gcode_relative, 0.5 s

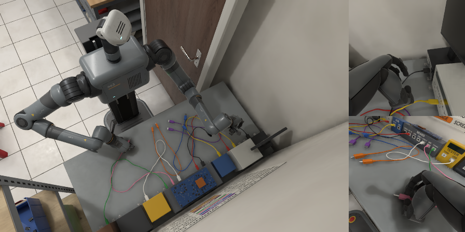R 303 -125 1, -13 25 -96, 95 32 -5, 0, tips 17 34 107, 25 55 109, 6 44 67, -13 40 59. L 578 431 120, 38 5 -92, 33 -94 9, 13, tips 17 -26 108, 26 -67 109, 6 -44 74, -13 -40 67. Base. Camera 674 -149 1342, -26 25 -93, 53 84 7

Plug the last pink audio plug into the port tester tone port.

T1 G91 G1 X44.0 Y25.3 Z34.5 A1.9 B-2.3 C-16.2 S0.0
T1 M100 (index) 0.0 -1.0 -0.5
T1 M100 (middle) 0.0 1.1 -2.0
T1 M100 (ring) -0.2 2.0 -2.7
T2 G91 G1 X0.0 Y0.0 Z0.0 A0.0 B0.0 C0.0 S13.0
